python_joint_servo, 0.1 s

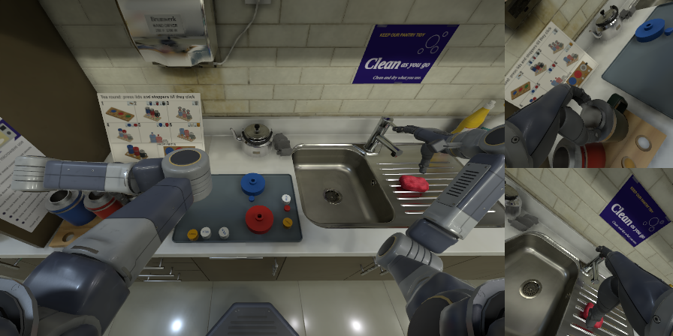R joints 42 47 3 84 30 -92 -34, 540 -484 223, 21 0 -98, 98 1 21, 96, tips -12 -11 117, 26 138 102, 4 140 113, -16 134 108, -36 121 88. L joints -11 76 91 99 -40 -101 -104, 460 382 143, 0 1 -100, -94 34 0, 47, tips 14 -12 124, 24 -74 125, 6 -74 125, -10 -42 56, -22 -42 51. Torso joints 691. Base. Head 0 49. Camera 112 -1 649, 66 0 -75, 0 -100 0
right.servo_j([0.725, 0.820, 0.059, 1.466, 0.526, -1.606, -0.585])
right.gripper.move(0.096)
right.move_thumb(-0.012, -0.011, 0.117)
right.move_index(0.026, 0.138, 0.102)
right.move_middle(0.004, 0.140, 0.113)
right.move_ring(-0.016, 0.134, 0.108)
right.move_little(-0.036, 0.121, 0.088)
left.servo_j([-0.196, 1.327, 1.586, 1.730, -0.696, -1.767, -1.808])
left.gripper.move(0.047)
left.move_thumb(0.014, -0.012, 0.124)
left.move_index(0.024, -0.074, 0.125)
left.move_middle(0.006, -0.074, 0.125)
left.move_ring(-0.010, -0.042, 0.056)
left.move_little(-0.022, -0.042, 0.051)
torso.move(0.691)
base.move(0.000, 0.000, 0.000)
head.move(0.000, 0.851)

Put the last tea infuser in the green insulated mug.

right.move_index(0.025, 0.139, 0.102)
right.move_middle(0.004, 0.139, 0.114)
right.move_ring(-0.015, 0.133, 0.108)
left.servo_j([-0.196, 1.327, 1.587, 1.730, -0.695, -1.767, -1.809])
left.gripper.move(0.048)
left.move_thumb(0.014, -0.011, 0.124)
left.move_index(0.024, -0.076, 0.125)
left.move_middle(0.006, -0.076, 0.125)
left.move_little(-0.021, -0.042, 0.051)
